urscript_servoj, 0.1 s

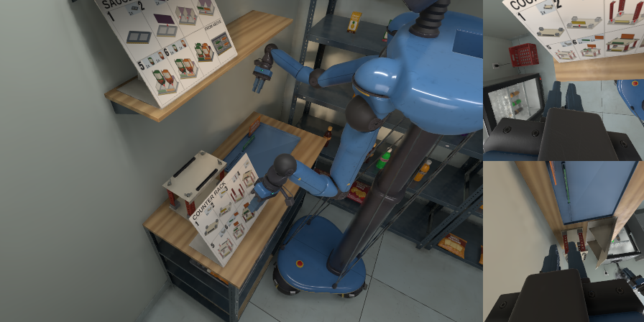R joints 13 48 55 39 -107 88, 680 -220 1145, 1 61 -79, -100 1 -1, 18. L joints 48 -9 144 -1 -110 -69, 297 459 1137, 28 33 -90, -28 -87 -40, 12. Torso joints 839. Base. Camera 48 973 1984, 35 -59 -73, -85 -53 2
servoj([0.2247, 0.8415, 0.9527, 0.6733, -1.8723, 1.5360]) # right
rq_move(207) # right
servoj([0.8432, -0.1516, 2.5077, -0.0090, -1.9145, -1.1981]) # left
rq_move(222) # left
set_torso([0.839])
set_base([0.000, 0.000, 0.0000])

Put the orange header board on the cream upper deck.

servoj([0.2184, 0.8396, 0.9595, 0.6707, -1.8724, 1.5430]) # right
servoj([0.8533, -0.1458, 2.4975, -0.0023, -1.9128, -1.2042]) # left
set_base([0.000, -0.023, -0.0014])
